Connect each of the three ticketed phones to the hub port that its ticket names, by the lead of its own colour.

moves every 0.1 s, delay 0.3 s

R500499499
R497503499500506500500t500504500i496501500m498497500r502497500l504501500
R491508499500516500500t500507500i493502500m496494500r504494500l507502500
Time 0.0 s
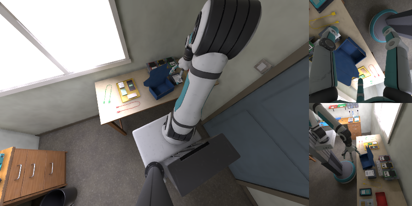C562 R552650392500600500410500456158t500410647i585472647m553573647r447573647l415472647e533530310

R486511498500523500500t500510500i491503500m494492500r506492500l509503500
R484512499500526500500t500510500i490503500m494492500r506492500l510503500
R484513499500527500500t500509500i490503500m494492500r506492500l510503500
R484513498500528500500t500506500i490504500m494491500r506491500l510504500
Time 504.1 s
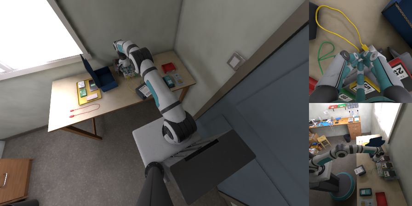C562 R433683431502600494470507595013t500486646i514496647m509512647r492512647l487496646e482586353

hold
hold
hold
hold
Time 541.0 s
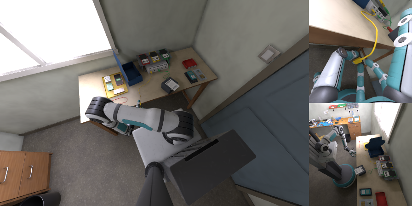C562 R466723353532529590588525461026t500480646i613464629m512517647r488517646l387463629e441603298

Rt500495503i502499498m503504502r498503502l497499498
Rt500497502m501501502r499502502
Rt500500502m499499502r501499502l499500499
Rt500504501m498497501r502497501
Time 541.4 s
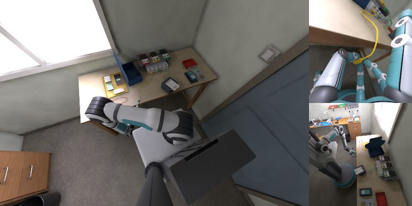C562 R466723353532529590588525461016t500484645i611464631m509513645r490514645l389464630e441603298

Rt500503500m499499500r502498500
Rt500504498i499501501m497496498r503496498l499500499
Rt500501500i500501500m499499500r501498500l496499497
Rm499499500r500499500l497499497
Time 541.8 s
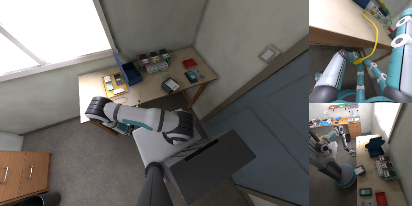C562 R466723353532529590588525461016t500484647i613463629m509512647r490514647l390464631e441603298

Rt500504498i499500501m498497498r502497498l499499498
Rt500508495i494501505m496494496r504494496l504501504
Rt500506496m497495497r503496497l506502505
Ri494502505l506502505
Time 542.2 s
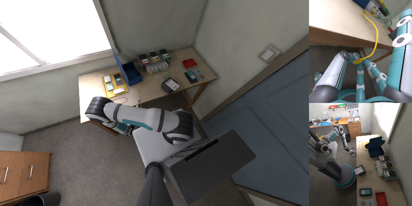C562 R466723353532529590588525461013t500485647i612464630m508511647r491512647l388464630e441603298

Rt500506497i494502505m497495497r504495497l506502505
Rt500508496i494502505m496493496r505494496l506502505
Rt500509496i494502504r505493496l506502504
Ri494502504l506502504
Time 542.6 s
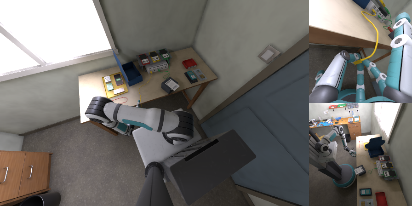C562 R466723353532529590588525461011t500487645i606465635m507510646r492511646l394465635e441603298

Rt500508496m496494496r505494496l506502504
Rt500507497i494502503m496495497r504494497l507502504
R501499499t500505498i495502503m497496498r503496498
R500495495t500504498m498497498r502497498
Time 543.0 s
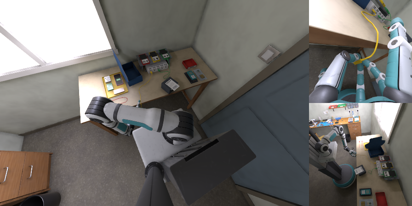C562 R466723353532529590588525461010t500487646i599468640m507510646r492511646l401468640e441603298

R499491489t500503498i498501501m499497498r502497498
R498489486t500502499i502499499m499498499r502498499l497499498
R497488486t500502499i505498497r501498499l494498497
R499484492495502500500t500501499i508497495r501499499l492498495
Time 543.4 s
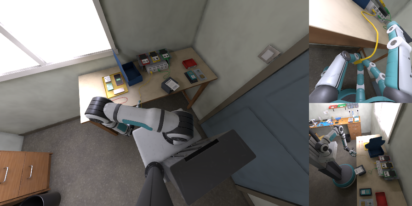C562 R465722352532529590588525461011t500487646i594470643m507511646r492511646l407469643e441601295

R500480499489503500500i508498495m499499499r501499499l492498495
R500479504485504501500i507498495l494498495
R500479505485505501500t500502499i505498496l495498496
R499478505485505501500t500505498i502499498m499497499r502497499l498499499
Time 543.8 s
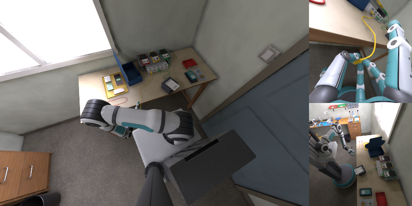C562 R464716348533534588588523458011t500486646i599468640m507511646r492511646l401468640e443590294

R499478504485504501500t500506497i497501502m498496498r503496498l503501502
R500478504485504501500i494502504l506502504
R500478504486505500500t500504498i494502504l505502503
R500478504486505500500t500503499i495502503m499497499r502497499l504502503
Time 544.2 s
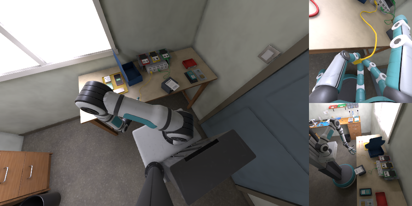C562 R464708349538553576585514449011t500487646i604466636m507511646r492512646l395466636e452571300

R500479505485505501500t500502499i499501501m499498499r501498499l501501501
R500478505485505501500i502499499l499500499
R501479505486505501500t500502499i504498497l496499497
R504483507489507505500i505498497m499499499r501499499l495498496
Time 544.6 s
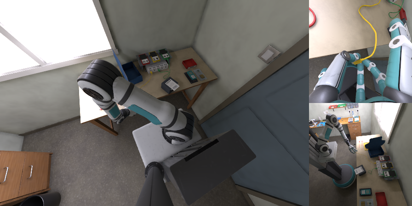C562 R463699350542568560581502441011t500487646i598468640m507510646r492511647l401468640e464556305

R508488509492509510500t500501499i505498496l495498496
R511490510494511512500i505499497m500499500l495498497
R511490511494512512500i504499497l496498497
R511490511493512512500t500503499m499498499r501498499
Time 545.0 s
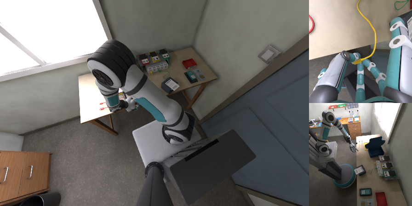C562 R464692353542580542575495434011t500486646i603466637m507511646r492512647l398467637e476547309

R511491510493512512500t500504499i502500498r501497499l501500501
R511491510494512512500i501500499m498497498l503501502
R511490511494512512500t500503499m499498499r501498499
R511490511494512512500t500502499
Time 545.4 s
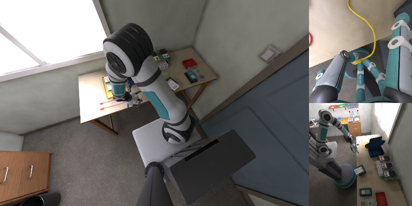C562 R468688357532591527563501422011t500486646i606465635m508510647r492512646l393465634e488541313

R511491510494512512500l499500500
R511491510494511512500i504498497m499499499l498500499
R511491510494511512500t500502499i504498496l498499498
R512491511494512512500i505498496l498499498
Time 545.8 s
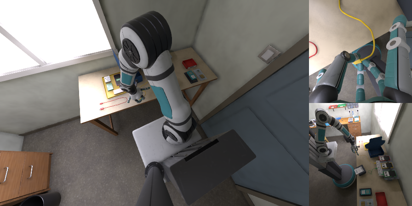C562 R471685361521597515550503413011t500486647i605466636m507510646r492512647l396466636e496537314

R512491511494512511500
R511493516496513509500i500500499m500499500r501499500l497499498
R511495522498515506500i500501500
R512496526500517504500
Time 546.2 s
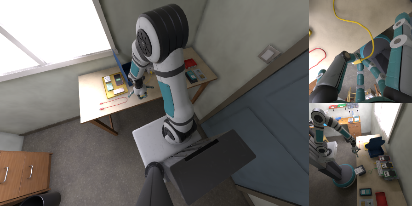C562 R475681366503600503531502405011t500486647i609464633m507511646r492511647l394465635e507535316

R513496528500519504500t500501499i501500499l499500499
R514496528501519504500m499499499l498500498
R514496528501518504500
R513496528501518504500l499500499
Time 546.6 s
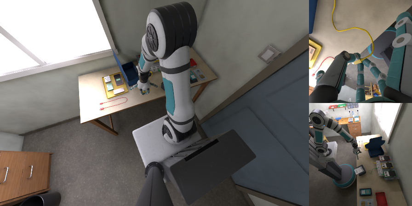C562 R479680374495600501512501401012t500486647i609465632m508511647r492512647l391464633e510535319

R513497529502518504500t500501500r500498499
R513497530502519503500
R513497531502519503500
R513498535502518503500
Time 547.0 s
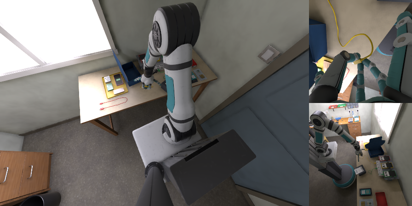C562 R485678388488599504480502402012t500486647i609465632m508511646r492512647l390464631e514537325

R514498540502518502500
R514500544501518501500
R513501547501517501500
R513502548501516500500
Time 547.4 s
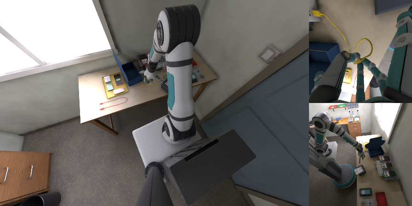C562 R490677403486598510454503411012t500485647i609465632m507511646r492511647l390464631e516541331

R513502548501516500500
R512503547501516500500
R512502545501515500500
R508501529501509500500
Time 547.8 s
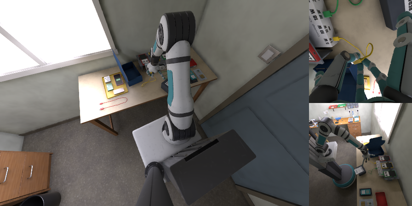C562 R496678423488598514433503426012t500485647i609465632m507511646r491511647l390464631e517549342

R504500510
hold
R500498498
hold
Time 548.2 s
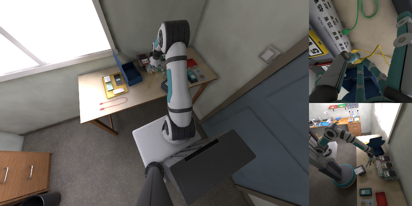C562 R500680439491598516421503438012t500485647i609465632m507511646r491511647l390464631e518556348

hold
hold
R500500499
hold
